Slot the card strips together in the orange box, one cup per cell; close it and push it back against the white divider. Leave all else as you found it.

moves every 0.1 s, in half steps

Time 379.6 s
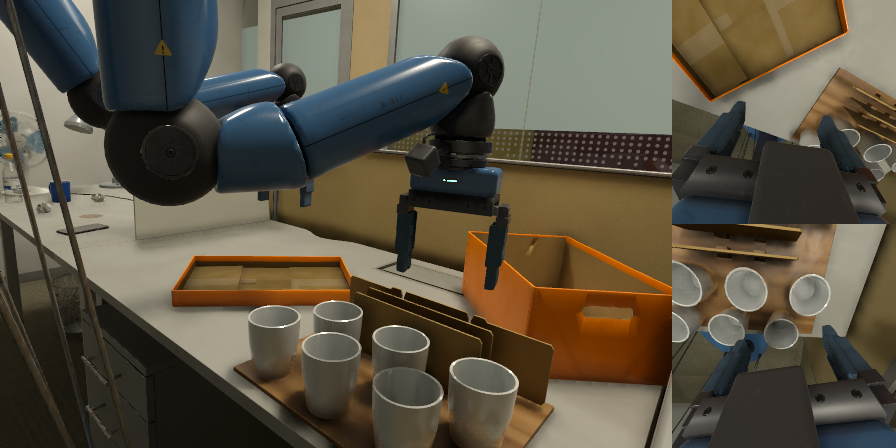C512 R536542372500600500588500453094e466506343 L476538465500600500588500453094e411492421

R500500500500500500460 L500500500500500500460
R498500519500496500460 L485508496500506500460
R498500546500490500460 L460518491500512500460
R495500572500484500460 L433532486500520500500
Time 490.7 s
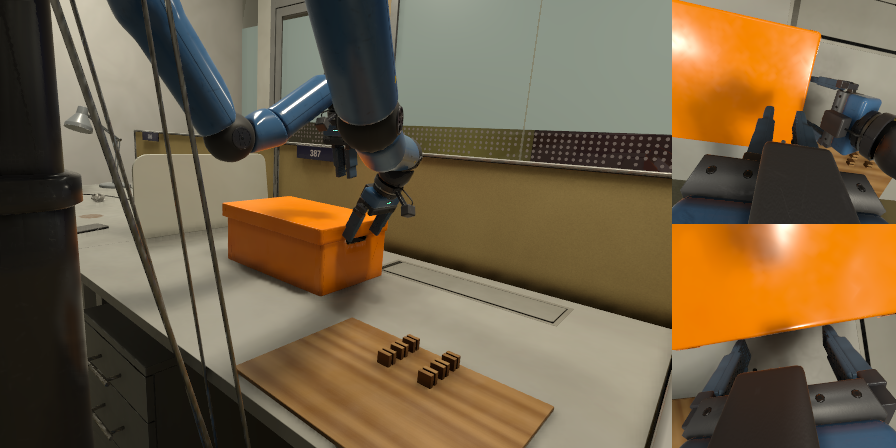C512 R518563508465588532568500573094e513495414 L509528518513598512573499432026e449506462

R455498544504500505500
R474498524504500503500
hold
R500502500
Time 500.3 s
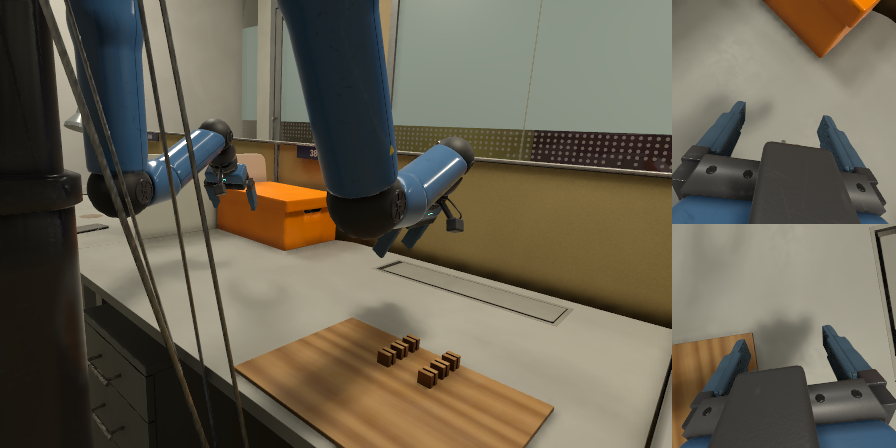C512 R534560469464587534568500573094e512521383 L435553535506581559599500489094e413528426

done
